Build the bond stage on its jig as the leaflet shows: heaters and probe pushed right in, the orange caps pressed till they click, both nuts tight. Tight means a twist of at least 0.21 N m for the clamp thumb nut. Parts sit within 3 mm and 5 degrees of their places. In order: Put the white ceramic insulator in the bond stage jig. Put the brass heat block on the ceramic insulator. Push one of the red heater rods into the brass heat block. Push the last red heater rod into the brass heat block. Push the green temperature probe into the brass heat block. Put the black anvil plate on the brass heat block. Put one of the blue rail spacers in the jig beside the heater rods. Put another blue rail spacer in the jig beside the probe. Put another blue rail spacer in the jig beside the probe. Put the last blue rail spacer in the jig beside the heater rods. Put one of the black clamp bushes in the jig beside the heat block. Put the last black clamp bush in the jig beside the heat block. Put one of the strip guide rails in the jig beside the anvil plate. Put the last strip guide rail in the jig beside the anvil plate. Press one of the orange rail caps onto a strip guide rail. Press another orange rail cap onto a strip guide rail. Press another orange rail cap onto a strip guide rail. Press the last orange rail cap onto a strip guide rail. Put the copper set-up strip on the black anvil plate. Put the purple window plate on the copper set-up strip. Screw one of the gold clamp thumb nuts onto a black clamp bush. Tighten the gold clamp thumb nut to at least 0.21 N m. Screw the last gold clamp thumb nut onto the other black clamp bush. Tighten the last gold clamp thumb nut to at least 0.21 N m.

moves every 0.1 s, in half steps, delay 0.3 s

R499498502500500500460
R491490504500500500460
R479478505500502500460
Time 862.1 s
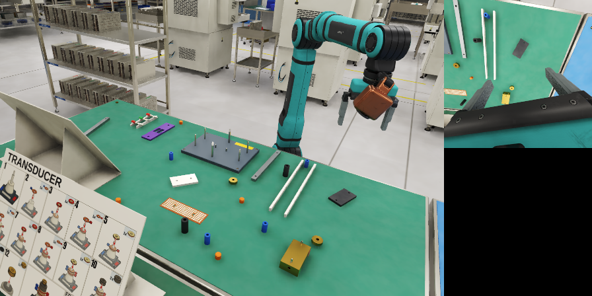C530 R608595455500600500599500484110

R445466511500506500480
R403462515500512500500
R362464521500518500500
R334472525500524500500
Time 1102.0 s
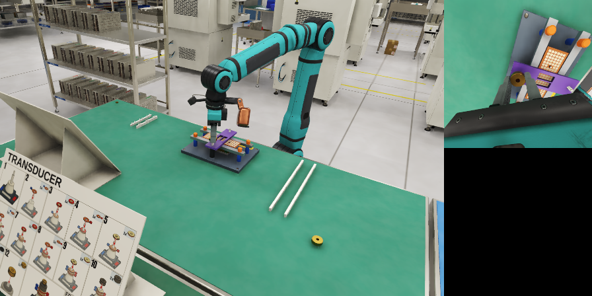C530 R502643510500600500500500600029

R502512501
R502508501
hold
hold
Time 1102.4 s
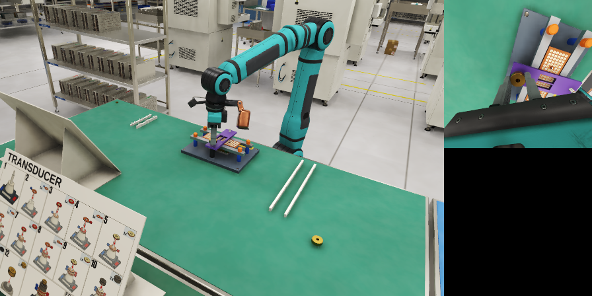C530 R502645509500600500500500600029

R502500501500546500500
R502500501500592500500
R502500501500632500500
R502500501498648499500
R502500501497654501500
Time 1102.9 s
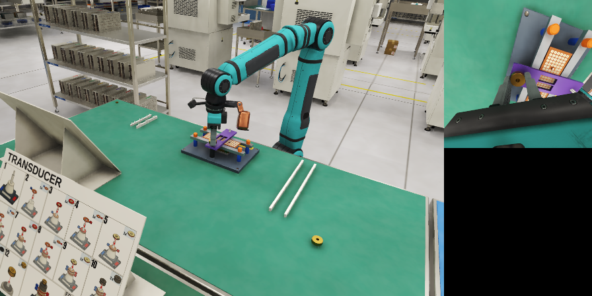C530 R502645509500600500509500600029

R502500501497658501500
R502500501499658502500
R500500500497658501500
R500500500499658502500
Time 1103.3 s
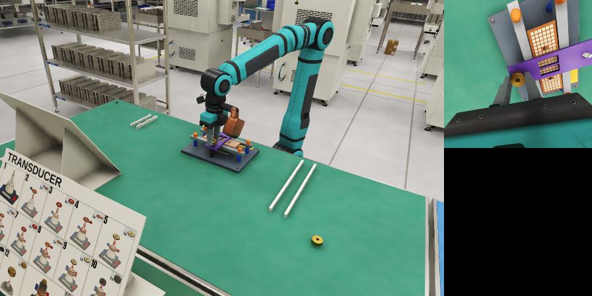C530 R501645509500600500574500567029

R500500500499658502500
R500500500499658502500
R499500502499658502500
R501500503499660502500
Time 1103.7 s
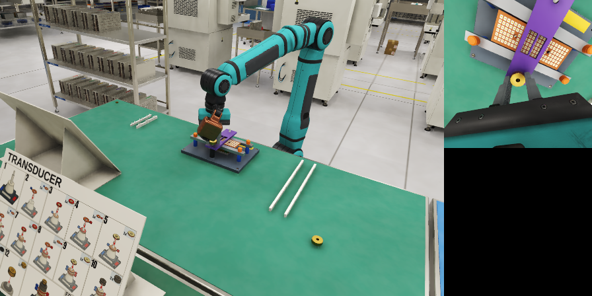C530 R501645509500600500600500491029

R501500503499660502500
R501500503499660502500
R501500503499658502500
R501500503499658502500
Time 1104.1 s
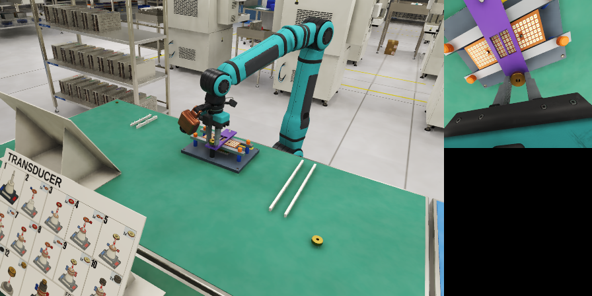C530 R501645509500600500562500421029

R501500503500658500500
R501500503500658500500
R501500503500658500500
R503500504499658502500
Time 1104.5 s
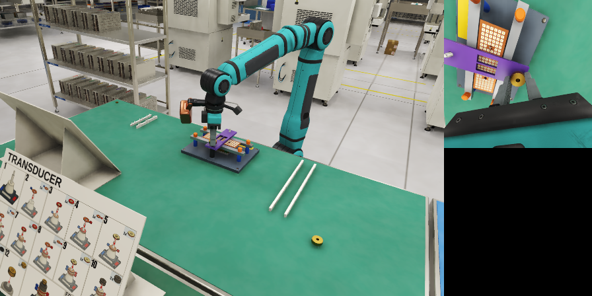C530 R501646509500600500484500401029

R503500504499658502500
R504500502497660501500
R504500502498660499500
R504500502498658499500
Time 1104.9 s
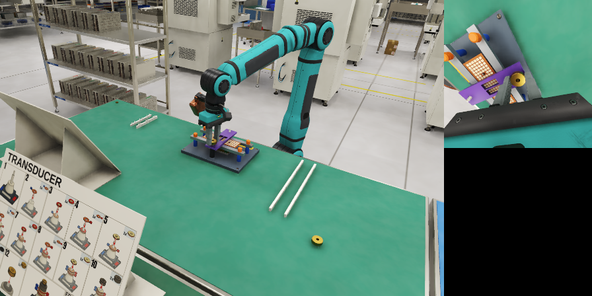C530 R501646510500600500417500444029

R504500502498650499500
R504500502500612500500
R504500502500568500500
hold
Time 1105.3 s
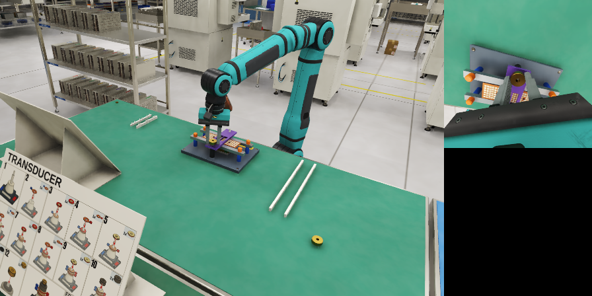C530 R501646510500600500403500523029

hold
hold
hold
hold
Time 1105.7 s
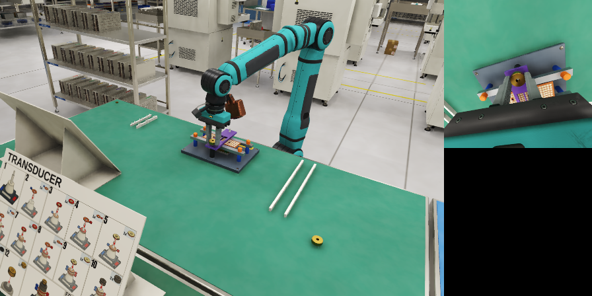C530 R501646510500600500418500558029

R502498501
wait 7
R502498501500492500515
R502498501500454500510
R502500501500410500500
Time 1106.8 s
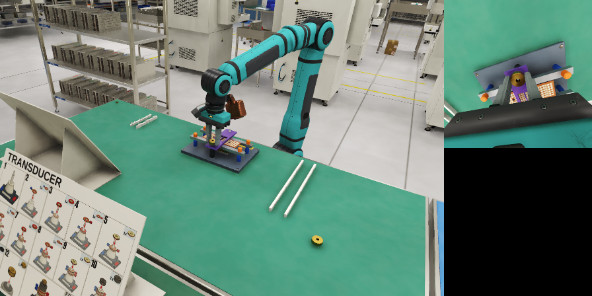C530 R501646510500600500419500559029

R501500503500372500500
R501498503500354500500
R502498501500346500500
R502498501500342500500
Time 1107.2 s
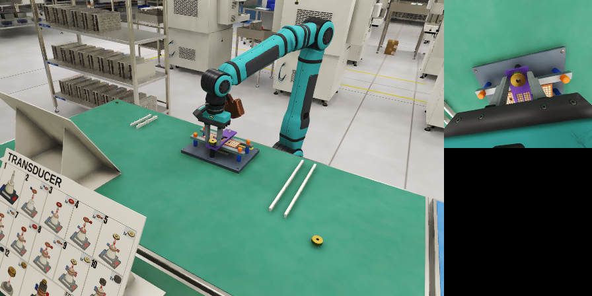C530 R502646509500600500407500536039

R502498501502342501500
R502498501502342501500
R502496501502342501500
R502496501500342500500
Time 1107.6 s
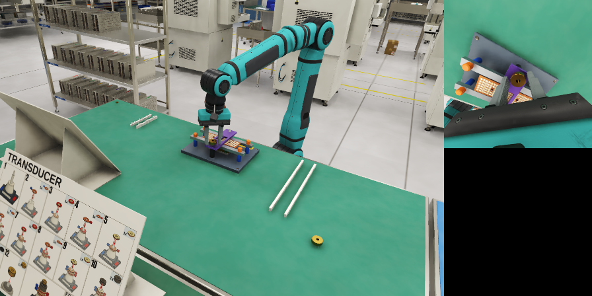C530 R501646509500600500409500459039

R502496501500342500500
R501498503500342500500
R501498503499342502500
R501498503500340500500
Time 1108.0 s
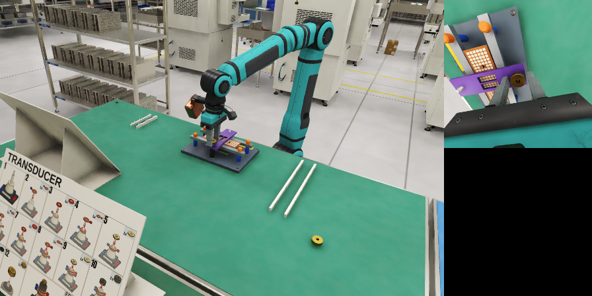C530 R501646509500600501469501405039

R502496501500340500500
R502496501500342500500
R502498501500342500500
R501498503500342500500
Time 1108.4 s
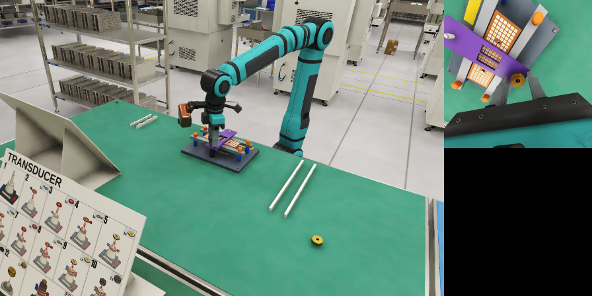C530 R501646509500600501549501413039

R501498503500342500500
R502498501500342500500
R502496501501342498500
R502498501501342498500
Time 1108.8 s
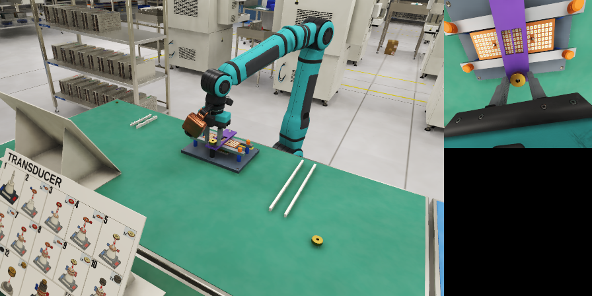C530 R501646509500600500597501477039

R502498501501342498500
R501498503500342500500
R501496503500342500500
R501496503500342500500
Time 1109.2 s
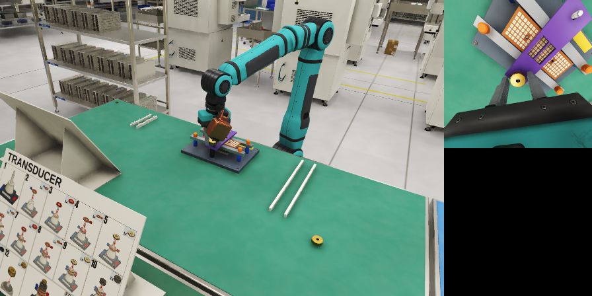C530 R501646509500600500583500556039

R502498501502342501500
R502498501502348501500
R502498501502386501500
hold
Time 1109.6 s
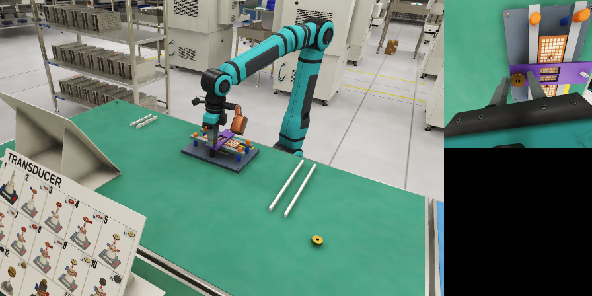C530 R501646509500600499514501599039

hold
hold
hold
hold
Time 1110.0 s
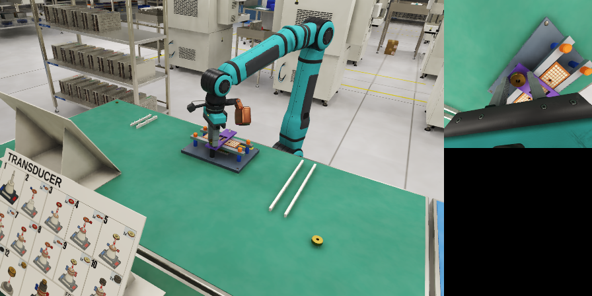C530 R501646509500600500458500591039

R504498502500546500461
R504498502500592500500
R502498501498632499500
R502498501498650499500
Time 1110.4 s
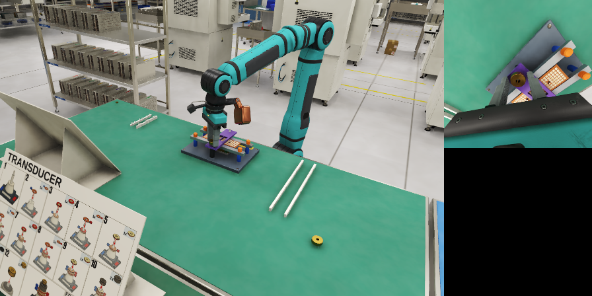C530 R501646509500600500456500590039

R502498501498656499500
R502498501498658499500
R502498501497658501500
R502498501497658501500
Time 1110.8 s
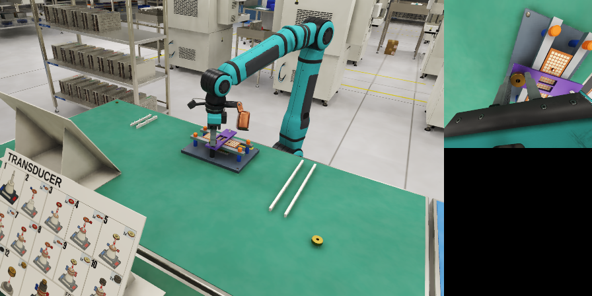C530 R501646509500600500518500598029

R502498501497658501500
R502498501497658501500
R502498501497658501500
R502498501499658502500
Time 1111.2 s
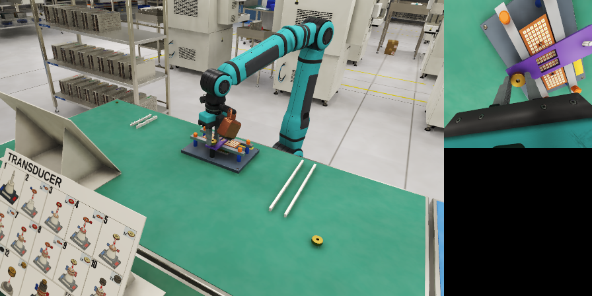C530 R501646510500600500585499553029

R502498501499658502500
R502498501499658502500
R502498501499658502500
R502498501499658502500
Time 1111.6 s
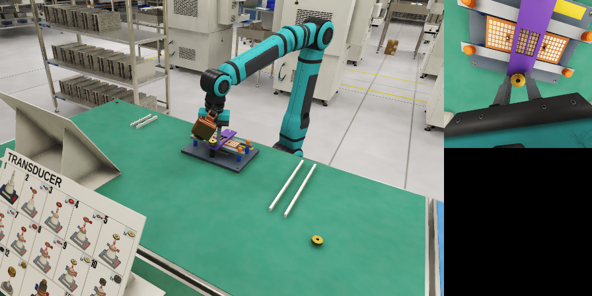C530 R501646510501600500596500474029

R502498501499658502500
R502498501499658502500
R502498501500658500500
R502498501500660500500
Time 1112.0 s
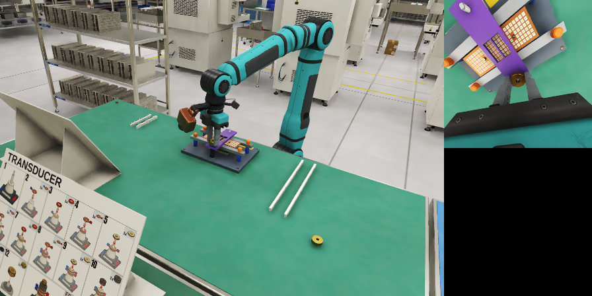C530 R501646509500600500546500411029

R502498501500660500500
R502498501500658500500
R502498501498658499500
R502498501498658499500
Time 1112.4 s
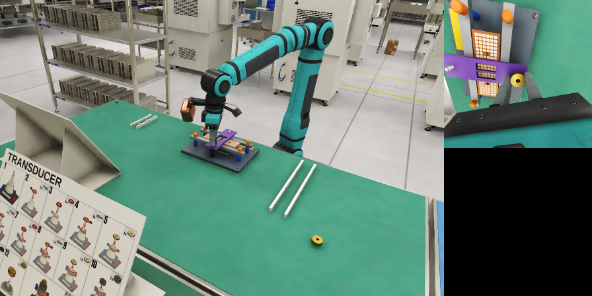C530 R501646509500600500466500406029

R502498501497658501500
R502498501500658500500
R502498501500658500500
R502498501500652500500
